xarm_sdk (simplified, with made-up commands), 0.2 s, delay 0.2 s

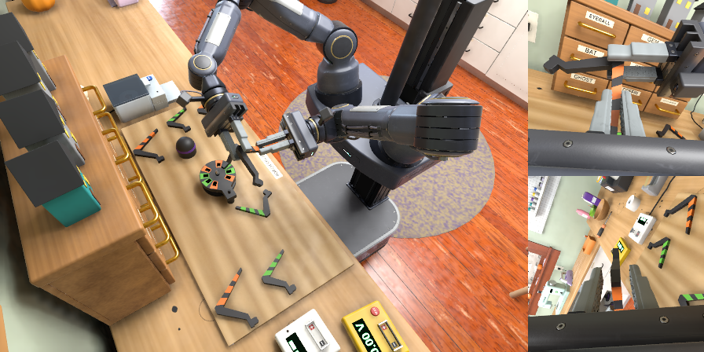R 560 62 239, 8 95 -30, 54 -29 -79, 30. L 501 61 212, 99 -15 0, -14 -96 26, 9. Base. Camera 769 497 821, -31 -49 -82, -85 53 0
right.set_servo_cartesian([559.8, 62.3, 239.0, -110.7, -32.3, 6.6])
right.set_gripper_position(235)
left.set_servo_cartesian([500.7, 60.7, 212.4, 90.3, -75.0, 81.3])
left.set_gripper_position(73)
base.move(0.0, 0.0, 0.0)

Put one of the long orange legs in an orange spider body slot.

right.set_servo_cartesian([561.3, 78.9, 234.4, -110.6, -32.5, 6.6])
left.set_servo_cartesian([500.8, 60.5, 212.5, 90.3, -75.0, 81.4])
left.set_gripper_position(0)
base.move(-0.2, -0.1, 0.0)
